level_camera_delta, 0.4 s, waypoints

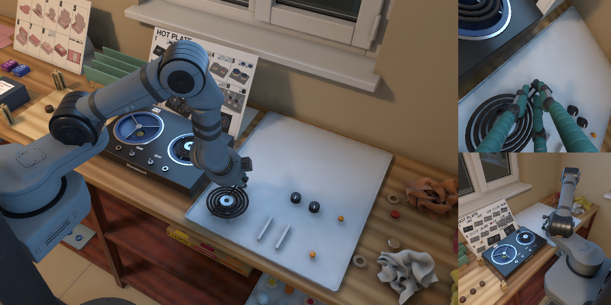R 39 926 820, 28 84 46, 42 -54 73, 24. Base. Camera 982, 0 70 71, 100 -1 0

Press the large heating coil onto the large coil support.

R450440550500500500490 B500500500
